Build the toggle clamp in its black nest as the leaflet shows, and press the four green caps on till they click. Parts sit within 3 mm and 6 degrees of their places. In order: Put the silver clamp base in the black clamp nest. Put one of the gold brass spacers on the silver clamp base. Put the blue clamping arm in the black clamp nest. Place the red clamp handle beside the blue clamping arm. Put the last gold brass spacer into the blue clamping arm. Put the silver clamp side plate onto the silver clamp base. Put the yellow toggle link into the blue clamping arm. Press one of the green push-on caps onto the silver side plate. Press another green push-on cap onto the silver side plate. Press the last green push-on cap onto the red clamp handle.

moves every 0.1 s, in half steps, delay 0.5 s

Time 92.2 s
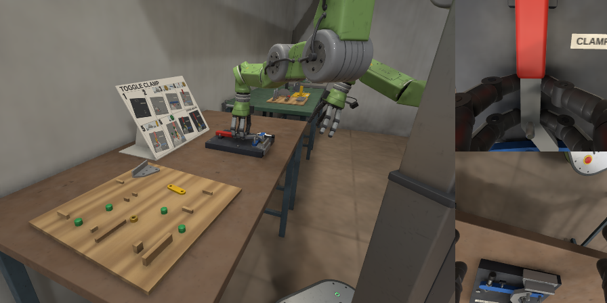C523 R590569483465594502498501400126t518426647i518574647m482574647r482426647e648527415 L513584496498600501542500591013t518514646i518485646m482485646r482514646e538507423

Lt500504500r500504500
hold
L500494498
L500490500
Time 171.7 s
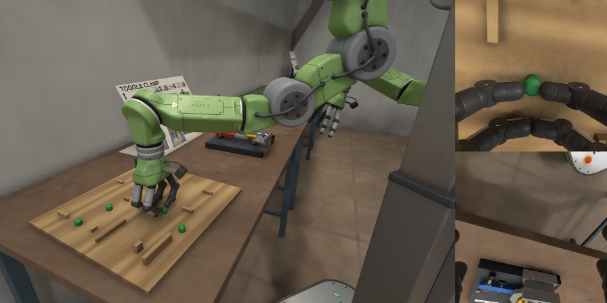C523 R590568483465594502498501400126t518426647i518574647m482574647r482426647e648526415 L454593379501600501459501409010t519513630i518487630m482494631r482506631e530525384

hold
L502498500
L502496500
L502492500
L502490498
L502490498
L500492500
Le502514502
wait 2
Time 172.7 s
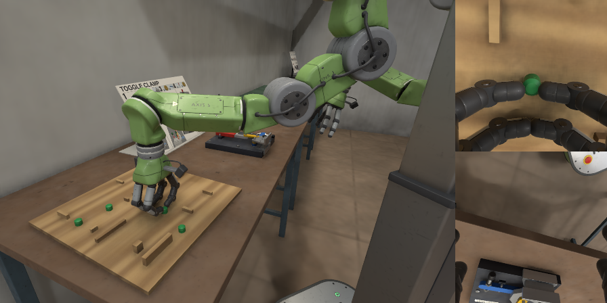C523 R590569483465594502498501400126t518426647i518574647m482574647r482426647e648526415 L454592379501600501459501409010t519513630i518487630m482494631r482506631e530525384

hold
L502494498
L502488500
L502482500
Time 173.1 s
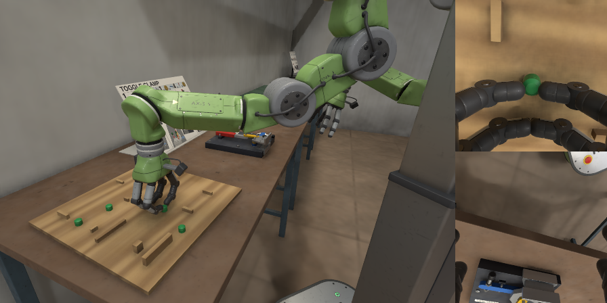C523 R590568483465594502498501400126t518426647i518574647m482574647r482426647e648526415 L454591379500600501459501409010t519513630i518487630m482494631r482506631e531525384

L504478502
L502470504
L502464508
L501458516
L503456524
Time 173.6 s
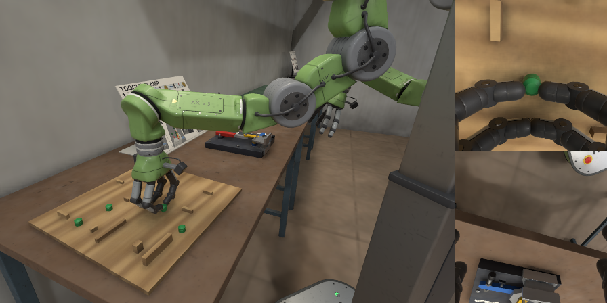C523 R590568483465594502498501400126t518426647i518574647m482574647r482426647e648526415 L454590379501600501459501409010t519513630i518487630m482494631r482506631e531525384

L502456538
L504462550
L505470562
L509478570
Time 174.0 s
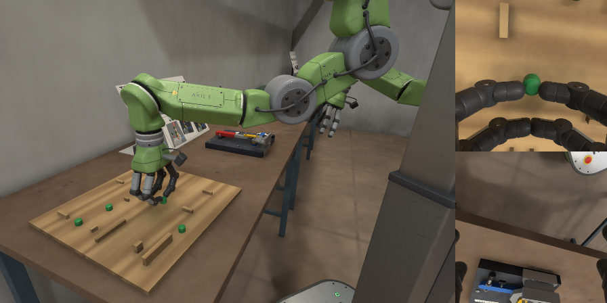C523 R590568483465594502498501400126t518426647i518574647m482574647r482426647e648526415 L454584380500600501459501409010t519513630i518487630m482494631r482506631e531523384

L512488579
L516494585
L520498589
L522496589i500506497m500507497r500494497
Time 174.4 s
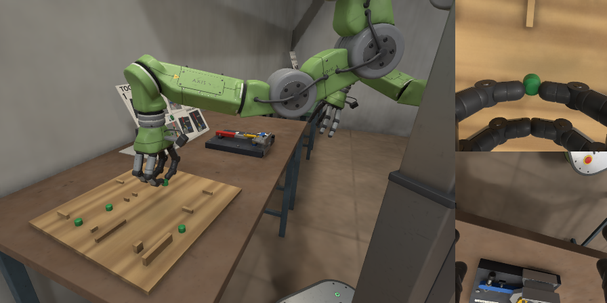C523 R590568483465594502498501400126t518426647i518574647m482574647r482426647e648526415 L454576387500600500459500409010t519513630i518487630m482494631r482506631e531520386

L528498587
L536502586
L540502586
L542496584
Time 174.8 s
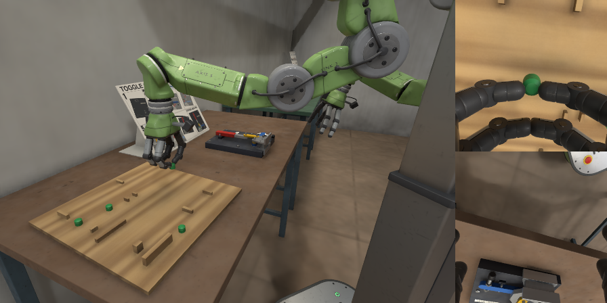C523 R590569483465594502498501400126t518426647i518574647m482574647r482426647e648526415 L456573404500600500459500409010t519513630i518487630m482494631r482506631e532518389

L544494582
L549496578
L553498574
L557500571
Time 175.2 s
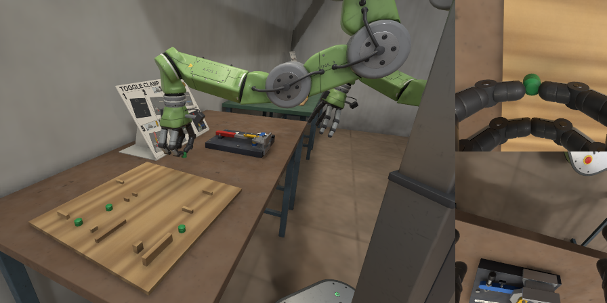C523 R590569483465594502498501400126t518426647i518574647m482574647r482426647e648526415 L462573422500600500459500409010t519513630i518487630m482495631r482506631e533517393

L559502567
L561502565
L563502565
L565502563
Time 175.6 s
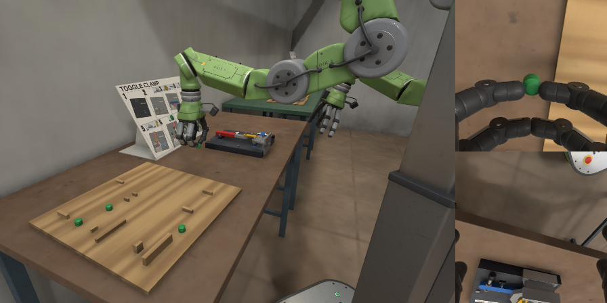C523 R590569483465594502498501400126t518426647i518574647m482574647r482426647e648526415 L471573440500600500459500409009t519513630i518487630m482495631r482506631e535516397

L567500559
L570496555
L570496549
L566496543
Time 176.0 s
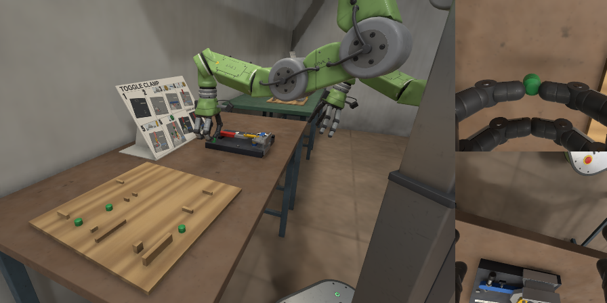C523 R590569483465594502498501400126t518426647i518574647m482574647r482426647e648526415 L483573455500600500459500409009t519513630i518487630m482495631r482506631e537515400

L560498537
L557500533
L551502528
L547504524
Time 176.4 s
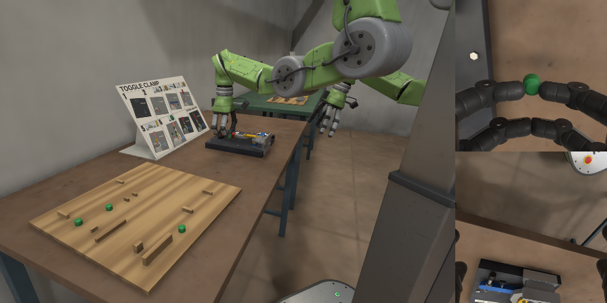C523 R590569483465594502498501400126t518426647i518574647m482574647r482426647e648526415 L499573469500600500459500409009t519513630i518487630m482495631r482506631e541513404

L541506516
L536506512
L528510509
L518512507
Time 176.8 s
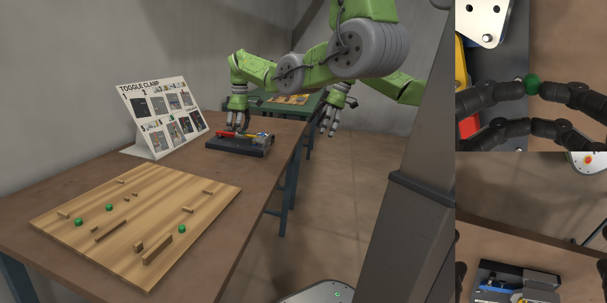C523 R590569483465594502498501400126t518426647i518574647m482574647r482426647e648526415 L510573476500600500459500409009t519513630i518487630m482495631r482506631e542513406

L508512502
L502510500
hold
hold
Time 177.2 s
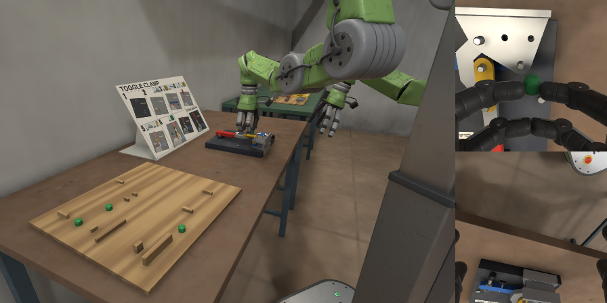C523 R590569483465594502498501400126t518426647i518574647m482574647r482426647e648526415 L519575481500600500459500409009t519513630i518487630m482495631r482506631e544513407

hold
hold
hold
L500500496
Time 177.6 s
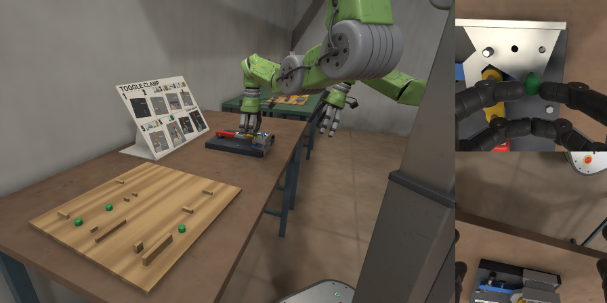C523 R590569483465594502498501400126t518426647i518574647m482574647r482426647e648526415 L521577482501600501459501409009t519513630i518487630m482495631r482506631e544514408

hold
hold
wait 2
Le498516504
L502500500
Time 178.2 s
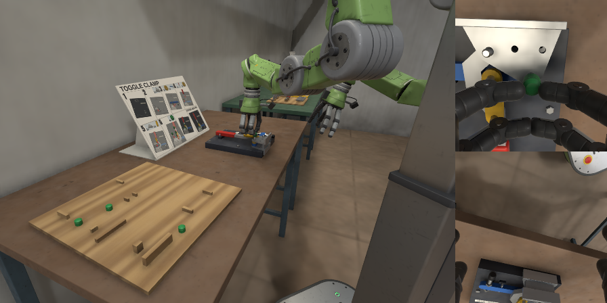C523 R590569483465594502498501400126t518426647i518574647m482574647r482426647e648526415 L521577482501600501459501409009t519513630i518487630m482495631r482506631e544514408

L502502500
L500502500
L500502498
L500502498
L502502500
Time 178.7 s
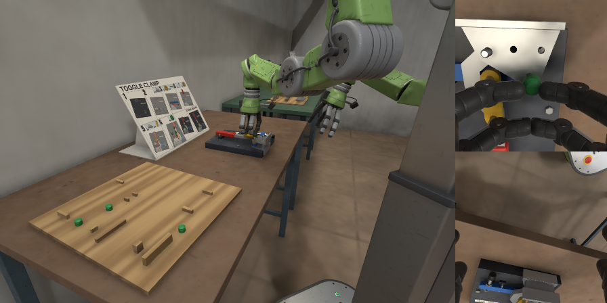C523 R590569483465594502498501400126t518426647i518574647m482574647r482426647e648526415 L521577482501600501459501409009t519513630i518487630m482495631r482506631e544514407

L502502500
L500502498
L500502498
L500502498
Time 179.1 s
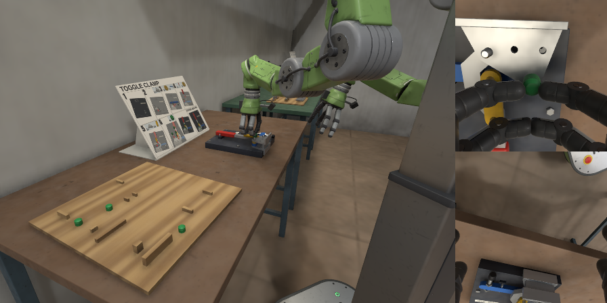C523 R590569483465594502498501400126t518426647i518574647m482574647r482426647e648526415 L521578482501600501459501409009t519513630i518487630m482495631r482506631e544515408

L500502498
L500502498
L500502498
L500502498
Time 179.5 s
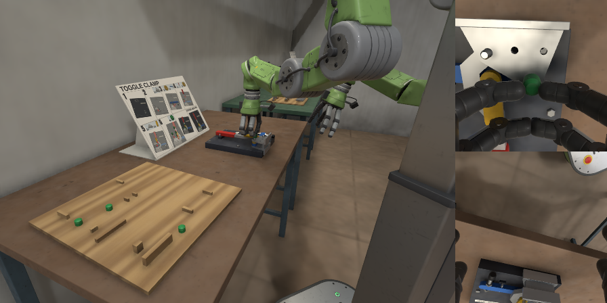C523 R590569483465594502498501400126t518426647i518574647m482574647r482426647e648526415 L521579482501600501459501409009t519513630i518487630m482495631r482506631e544515408

L502502498
L502502498
L500502498
hold
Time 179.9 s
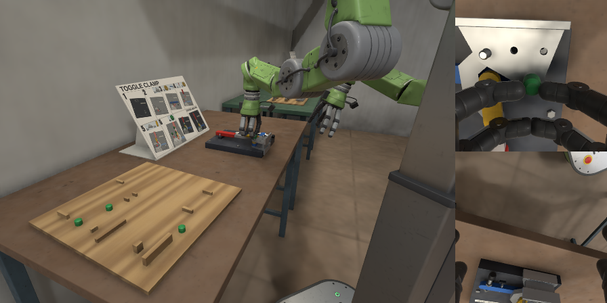C523 R590569483465594502498501400126t518426647i518574647m482574647r482426647e648526415 L521580482501600501459501409009t519513630i518487630m482495631r482506631e544516408

hold
hold
hold
L500502498
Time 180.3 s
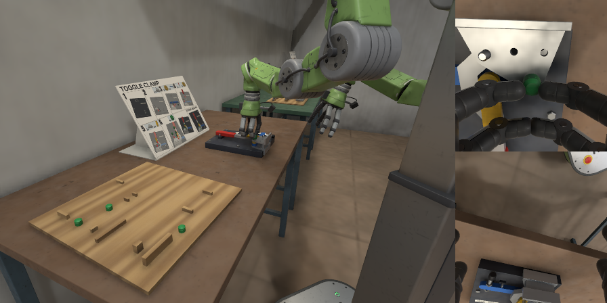C523 R590569483465594502498501400126t518426647i518574647m482574647r482426647e648526415 L521580482501600501459501409009t519513630i518487630m482495631r482506631e544516408

hold
L502504498r500493496
Lt500496499i500507497m500507496r500492496
L502506498t500495498i500508496m500508495r500491495
hold
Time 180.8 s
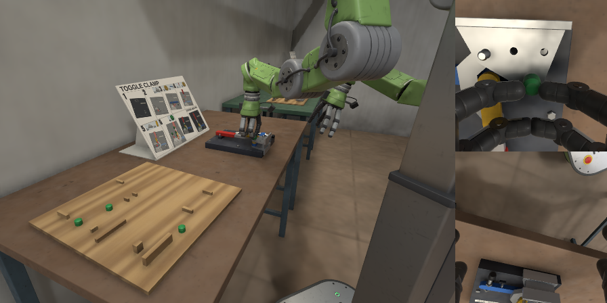C523 R590569483465594502498501400126t518426647i518574647m482574647r482426647e648526415 L521580482501600501459501409010t519513630i518487630m482495631r482506631e544516408

Lt500494497i500510495m500510494r500490494
L502508498
Lt500493497i500511494m500511493r500488493
Lt500492497i500512494m500512492r500487492
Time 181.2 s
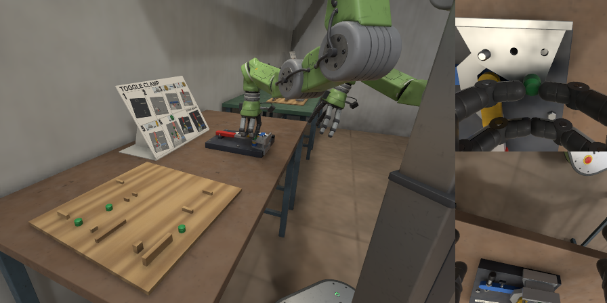C523 R590569483465594502498501400126t518426647i518574647m482574647r482426647e648526415 L521580482501600501459501409010t519513630i518487630m482494631r482506631e544516408

L500510498
Lt500492496i500513493m500513491
L502510498
hold
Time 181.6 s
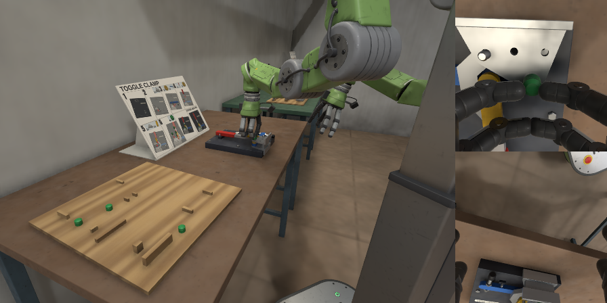C523 R590569483465594502498501400126t518426647i518574647m482574647r482426647e648526415 L521581482501600501459501409010t519513630i518487630m482495631r482506631e544516408

hold
L500506498
L500504498
L502500498
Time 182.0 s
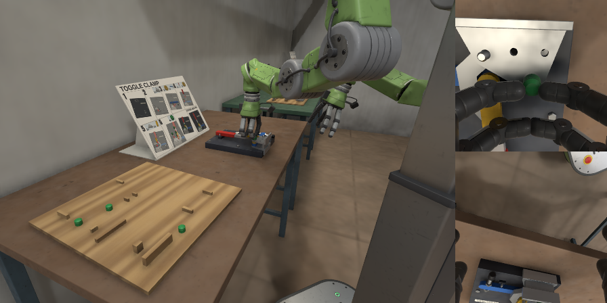C523 R590568483465594502498501400126t518426647i518574647m482574647r482426647e648526415 L521581482501600501459501409010t519513630i518487630m482494631r482506631e544516408

L502498498
L502498498
L502496498
hold
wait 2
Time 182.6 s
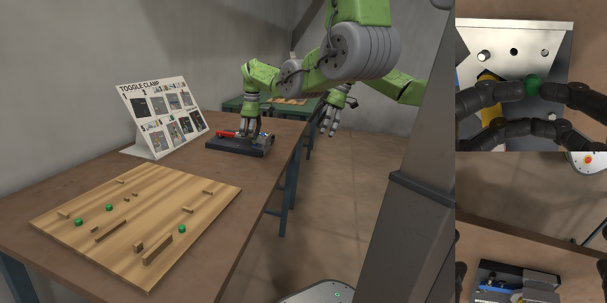C523 R590569483465594502498501400126t518426647i518574647m482574647r482426647e648527415 L521581482501600501459501409009t519513630i518487630m482494631r482506631e544516408

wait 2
Lt500496498i500507496m500507496r500493496
Lt500500499i500501500m500501500r500499500
Lt500501500i500499500m500499500r500501500
Lt500502500i500498500m500498500r500502500
Lt500503500i500497500m500498499r500502499
Lt500503500i500496500m500497500r500503500
Lt500508501i500492500m500488500r500512500
Li500492500m500487500r500513500
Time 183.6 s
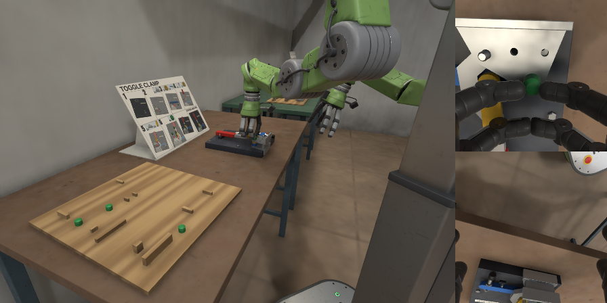C523 R590569483465594502498501400126t518426647i518574647m482574647r482426647e648526415 L521581482501600501459501409010t519513630i518487631m482494631r482507632e544516408

Lt500503500i500496500
hold
hold
hold
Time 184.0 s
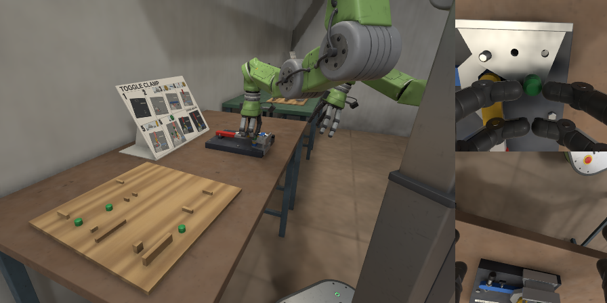C523 R590569483465594502498501400126t518426647i518574647m482574647r482426647e648526415 L522580482501600501459501409016t519517631i518484631m482491631r482509631e544516408

L500496498
L500490498
L500484498
L498476496
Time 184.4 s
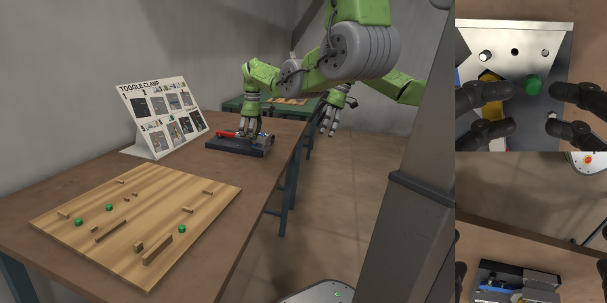C523 R590569483465594502498501400126t518426647i518574647m482574647r482426647e648526415 L522580482501600501459501409026t519521631i518479631m482479631r482521631e544516408

L488474491
L477478483500504500500
L465484474500506500500
L457486468500508500500
L448488460500510500500
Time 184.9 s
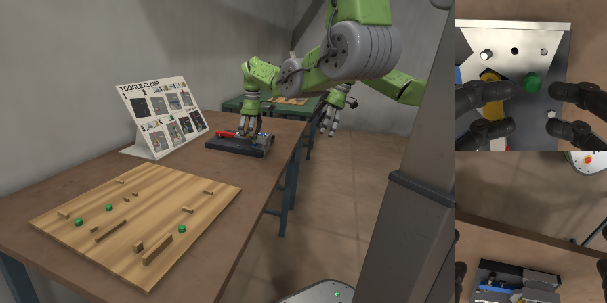C523 R590569483465594502498501400126t518426647i518574647m482574647r482426647e648526415 L521578482501600501459501409026t519521631i518479631m482479631r482521631e544515408

L442494453498510500500
L438496447498512502500
L437496441500512502500
L439496435500512502500
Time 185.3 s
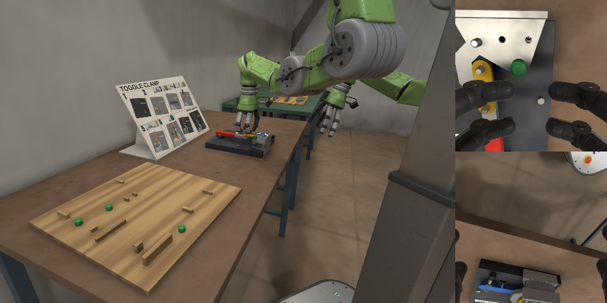C523 R590569483465594502498501400126t518426647i518574647m482574647r482426647e648526415 L517574479501600501457501410026t519521631i518479631m482479631r482521631e544514406

L439498433500514500500
L439498429498514500500
L441498427498514502500
L447500426500514502500
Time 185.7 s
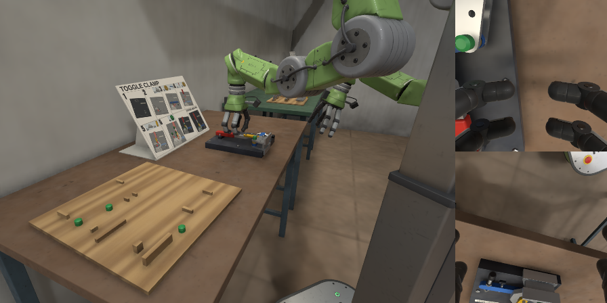C523 R590569483465594502498501400126t518426647i518574647m482574647r482426647e648526415 L505573470501600501450501413026t519521631i518479631m482479631r482521631e542514402

L449500422500514502500
L454500420498514502500
L458500418498514502500
L462502416498512502500
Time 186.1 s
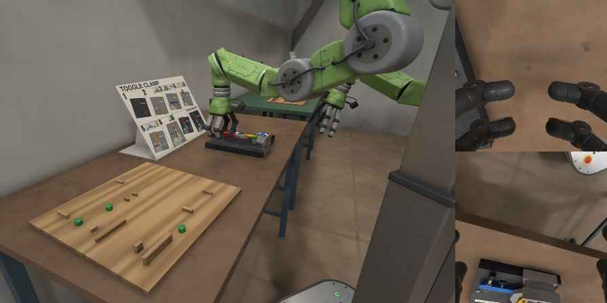C523 R590569483465594502498501400126t518426647i518574647m482574647r482426647e648526415 L492572456501600501442502419026t519521631i518479631m482479631r482521631e541515397

L466502414500512500500
L470502413500514500500
L474500411498514502500
L478498409498514502500
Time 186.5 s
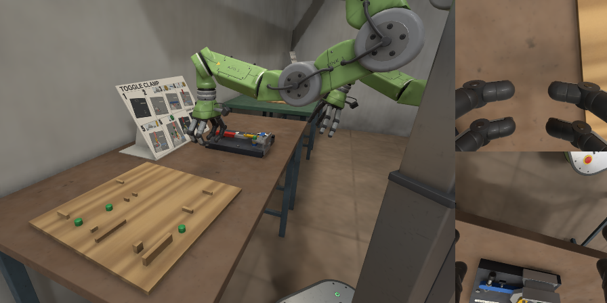C523 R590569483465594502498501400126t518426647i518574647m482574647r482426647e648526415 L481572440501600501434501425026t519521631i518479631m482479631r482521631e542517393

L482498409498514502500
L486498407498514500500
L488496405498514500500
L492496406498514502500
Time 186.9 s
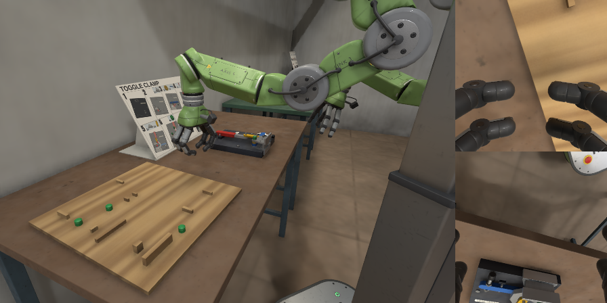C523 R590569483465594502498501400126t518426647i518574647m482574647r482426647e648526415 L473573423501600502427502432026t519521631i518479631m482479631r482521631e542518390

L496498410498514502500
L502502410498516500500
L506506408498516500500
L510516412498514500500
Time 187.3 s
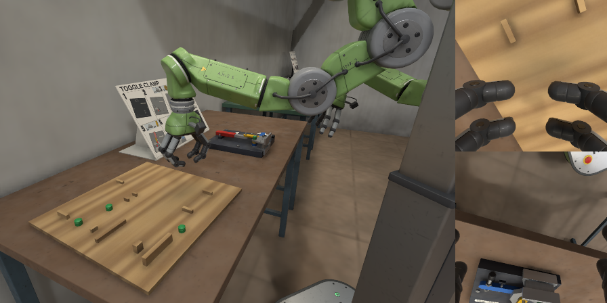C523 R590569483465594502498501400126t518426647i518574647m482574647r482426647e648526415 L469573403501600501420502440026t519521631i518479631m482479631r482521631e543520387

L512526422498512502500
L511536440498510502500
L510542458498508500500
L507546474
